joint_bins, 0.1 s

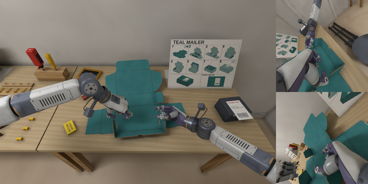R joints 17 47 -50 96 139 -16 8, 506 -97 79, 0 100 -4, 93 -1 -37, 33, tips 18 14 125, 15 79 126, 6 44 73, -10 40 64, -21 39 58. L joints 63 44 -79 107 87 -60 -34, 456 87 108, 1 8 -100, 1 100 8, 19, tips 17 -23 107, 17 -71 108, 6 -43 74, -10 -40 66, -21 -39 59. Torso joints 691. Base. Head 0 48. Camera 130 0 651, 67 0 -74, 0 -100 0

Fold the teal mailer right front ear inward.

128 128 128 127 128 128 128 140 128 126 127 128 128 128 128 128 128 128 128 128 128 128 128 126 137 126 139 121 127 132 51 128 128 128 128 128 128 128 128 128 128 128 128 128 128 128 128 128 128 128 128 128
